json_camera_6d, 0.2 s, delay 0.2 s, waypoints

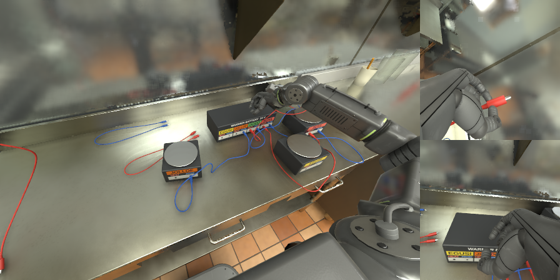R 164 -120 614, -54 58 61, -1 -72 69, 8, tips 15 25 91, 15 55 91, 5 36 62, -8 33 56, -18 32 50. L -547 -172 123, 2 -75 66, 95 -19 -24, 3, tips 15 -28 90, 15 -48 91, 5 -38 53, -8 -36 47, -19 -36 43. Base. Head -20 45. Camera 560, 0 -71 -71
{"right": {"position": [0.164, -0.120, 0.614], "rotation": [-0.841, -0.369, -0.396, -0.006, -0.725, 0.689], "gripper": 0.008, "thumb": [0.015, 0.025, 0.091], "index": [0.015, 0.055, 0.091], "middle": [0.005, 0.036, 0.062], "ring": [-0.008, 0.033, 0.056], "little": [-0.018, 0.032, 0.050]}, "left": {"position": [-0.547, -0.172, 0.123], "rotation": [-0.302, -0.634, -0.712, 0.953, -0.186, -0.239], "gripper": 0.003, "thumb": [0.015, -0.028, 0.090], "index": [0.015, -0.048, 0.091], "middle": [0.005, -0.038, 0.053], "ring": [-0.008, -0.036, 0.047], "little": [-0.019, -0.036, 0.043]}, "base": [0.000, 0.000, 0.000], "head": [-0.348, 0.784]}

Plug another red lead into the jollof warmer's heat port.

{"right": {"position": [0.163, -0.120, 0.614], "rotation": [-0.838, -0.375, -0.397, 0.000, -0.727, 0.687], "gripper": 0.009, "thumb": [0.015, 0.025, 0.091], "index": [0.014, 0.055, 0.091], "middle": [0.005, 0.037, 0.062], "ring": [-0.008, 0.034, 0.055], "little": [-0.018, 0.033, 0.049]}, "left": {"position": [-0.496, -0.113, 0.238], "rotation": [-0.343, -0.837, -0.428, 0.907, -0.176, -0.382], "gripper": 0.000, "thumb": [0.015, -0.035, 0.087], "index": [0.017, -0.040, 0.087], "middle": [0.005, -0.038, 0.053], "ring": [-0.009, -0.037, 0.047], "little": [-0.018, -0.035, 0.043]}, "base": [0.000, 0.000, 0.001], "head": [-0.346, 0.784]}
